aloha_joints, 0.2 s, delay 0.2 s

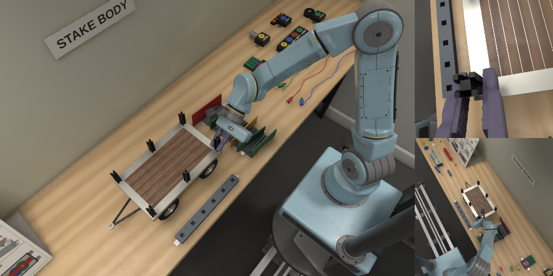R joints 28 25 58 122 42 38 62, 433 269 982, -1 78 -63, 100 -1 -2, 14. Torso joints 425. Base. Camera 146 596 1740, 36 -37 -86, -74 -67 -2
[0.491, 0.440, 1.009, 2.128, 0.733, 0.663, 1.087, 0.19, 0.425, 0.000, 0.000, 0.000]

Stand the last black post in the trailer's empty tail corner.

[0.501, 0.467, 1.037, 2.145, 0.745, 0.613, 1.089, 0.00, 0.425, 0.000, 0.000, 0.000]
